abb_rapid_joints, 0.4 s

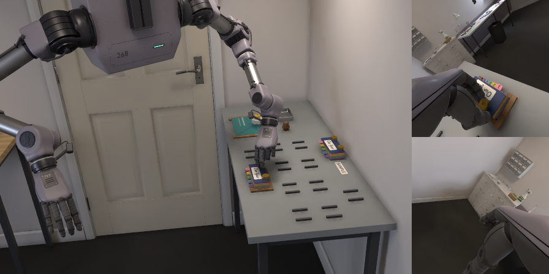R joints -49 58 135 5 -47 54, 304 -370 1028, 0 0 -100, 100 0 0, 96, tips 15 -12 123, 26 105 124, 5 106 125, -16 106 122, -40 102 103. L joints -49 50 110 79 -30 -65, 166 388 855, -1 0 -100, -62 79 1, 32, tips 15 -23 124, 23 -70 125, 5 -70 125, -11 -40 66, -27 -37 59. Torso joints 707. Base. Camera 1332 -520 1709, -78 45 -45, 53 84 -8
T_ROB_R: MoveAbsJ [-48.8,57.8,134.6,5.0,-47.0,54.3], vmax, fine, tool0;
T_ROB_R: g_MoveTo 96.0;
T_ROB_R: Set_thumb [15.0,-12.1,123.1];
T_ROB_R: Set_index [25.9,105.4,124.4];
T_ROB_R: Set_middle [5.0,106.3,125.3];
T_ROB_R: Set_ring [-16.1,106.2,121.7];
T_ROB_R: Set_little [-39.7,102.0,103.2];
T_ROB_L: MoveAbsJ [-49.5,49.7,109.8,79.0,-30.3,-65.4], vmax, fine, tool0;
T_ROB_L: g_MoveTo 31.6;
T_ROB_L: Set_thumb [15.3,-23.2,124.1];
T_ROB_L: Set_index [22.5,-69.9,125.4];
T_ROB_L: Set_middle [5.0,-69.9,125.4];
T_ROB_L: Set_ring [-11.3,-40.4,65.6];
T_ROB_L: Set_little [-27.0,-37.4,59.1];
Set_torso [706.6];
Set_base [0.0,0.0,0.0];

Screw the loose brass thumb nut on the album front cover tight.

T_ROB_R: MoveAbsJ [-48.6,57.6,134.7,5.0,-47.1,54.1], vmax, fine, tool0;
T_ROB_R: Set_thumb [15.0,-12.0,123.1];
T_ROB_L: MoveAbsJ [-53.8,33.0,110.5,24.5,-17.7,-1.7], vmax, fine, tool0;
T_ROB_L: g_MoveTo 31.9;
T_ROB_L: Set_thumb [15.4,-23.3,124.1];
T_ROB_L: Set_index [22.9,-70.4,125.5];
T_ROB_L: Set_middle [5.0,-70.7,125.4];
T_ROB_L: Set_ring [-11.4,-40.4,65.7];
T_ROB_L: Set_little [-27.3,-37.3,59.2];
Set_base [0.1,0.0,0.0];
